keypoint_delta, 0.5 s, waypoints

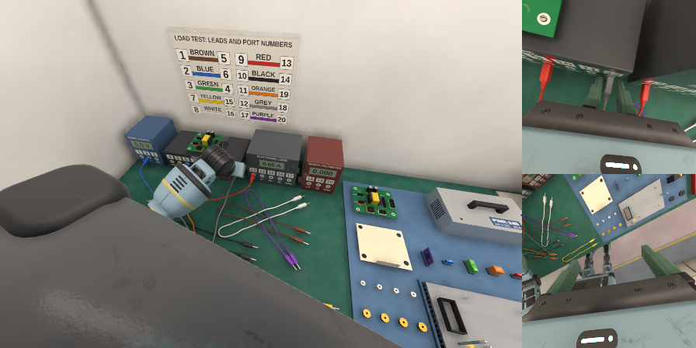R 340 123 118, 0 100 0, 89 0 -46, 110. L -101 564 527, 11 83 54, 98 1 -21, 24. Base. Head 28 47. Camera 617, 0 73 68, 100 0 0

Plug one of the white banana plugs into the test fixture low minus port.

R500500500 L508473481509501492511501499 B500500500
